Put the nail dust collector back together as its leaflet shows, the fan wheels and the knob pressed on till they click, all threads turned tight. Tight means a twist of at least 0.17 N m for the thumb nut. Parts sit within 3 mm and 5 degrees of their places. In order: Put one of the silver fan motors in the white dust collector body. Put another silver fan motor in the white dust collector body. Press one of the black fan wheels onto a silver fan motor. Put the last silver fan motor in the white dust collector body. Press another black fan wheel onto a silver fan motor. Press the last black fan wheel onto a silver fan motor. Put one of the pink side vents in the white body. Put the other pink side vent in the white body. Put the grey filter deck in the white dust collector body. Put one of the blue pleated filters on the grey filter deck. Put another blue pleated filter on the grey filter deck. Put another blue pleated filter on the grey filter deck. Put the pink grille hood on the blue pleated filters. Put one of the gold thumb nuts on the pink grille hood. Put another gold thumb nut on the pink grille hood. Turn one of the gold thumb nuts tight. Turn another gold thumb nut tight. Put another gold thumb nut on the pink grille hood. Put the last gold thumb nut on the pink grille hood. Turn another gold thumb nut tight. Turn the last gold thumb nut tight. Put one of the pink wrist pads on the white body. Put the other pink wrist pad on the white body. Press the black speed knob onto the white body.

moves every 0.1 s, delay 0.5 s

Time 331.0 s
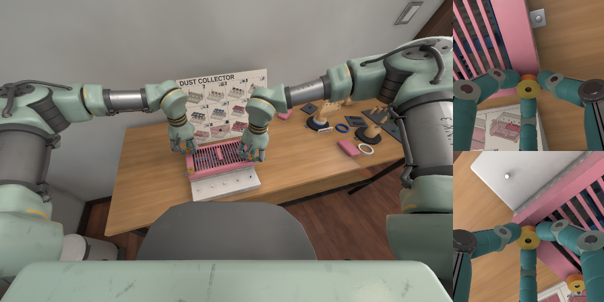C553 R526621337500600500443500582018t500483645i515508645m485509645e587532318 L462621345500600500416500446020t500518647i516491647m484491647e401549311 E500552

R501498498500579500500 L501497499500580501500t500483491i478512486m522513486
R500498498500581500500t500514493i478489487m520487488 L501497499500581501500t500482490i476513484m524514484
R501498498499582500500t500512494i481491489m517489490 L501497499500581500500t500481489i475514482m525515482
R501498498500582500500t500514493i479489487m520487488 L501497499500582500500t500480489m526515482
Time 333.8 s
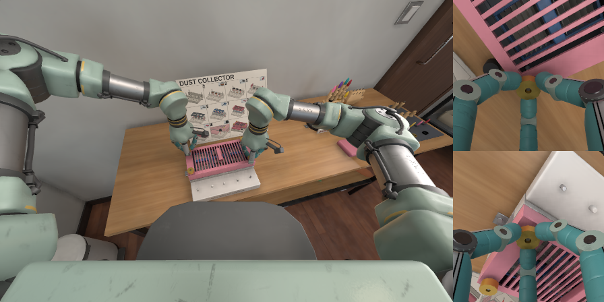C553 R526621336500600500401500489017t500483645i515508645m485508645e593568316 L462622345500600501507501400017t500516645i514492645m485492645e409528312 E500552

Rt500496500i502502500m497501500 Lt500503499i503498499m497498499
Rt500495500i505503500m495503500 Lt500506500i505497500m496497500
R500499499t500496501i505503501 Li505497501m496497501
Rt500497501i504503501 Lt500504501i504498501m497498501
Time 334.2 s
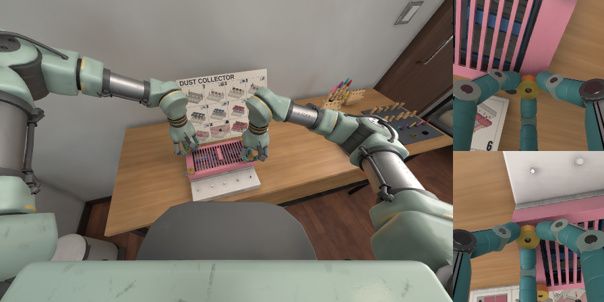C553 R526621336500600500413500549021t500481645i517508646m483509646e592573315 L462621345500600500448500415021t500518646i516491646m483491646e410527312 E500552

Rt500498501
hold
R500498499500487500500t500499500 L500499499500487500500
R500498499500465500500m499500501 L500499499500465500500i501500500m499500500
